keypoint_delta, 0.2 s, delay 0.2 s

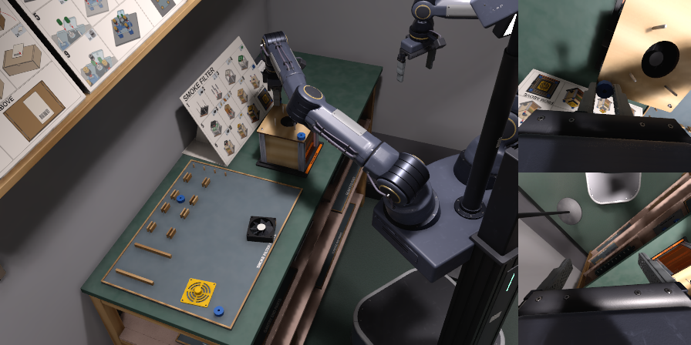R 427 1018 1468, 0 100 0, -86 0 -52, 110. L -12 1161 1550, 0 100 0, -15 0 -99, 27. Base. Camera 1345, -5 70 71, 100 7 0

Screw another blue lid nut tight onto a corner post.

R500500500500500500500500500 L499506500505500527497500474 B500500500
